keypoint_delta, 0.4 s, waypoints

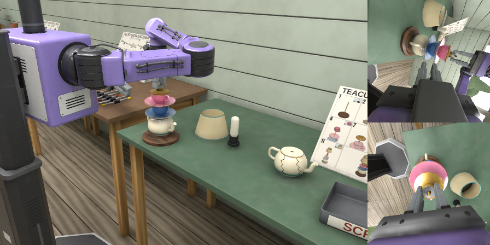R -97 354 1206, 0 100 0, 68 0 73, 29. L -243 409 1296, 78 40 -49, 34 -92 -21, 14. Base. Camera 594, 0 40 92, 100 0 0

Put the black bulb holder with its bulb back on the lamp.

R500501500500500542501501456 L500500500 B500500500
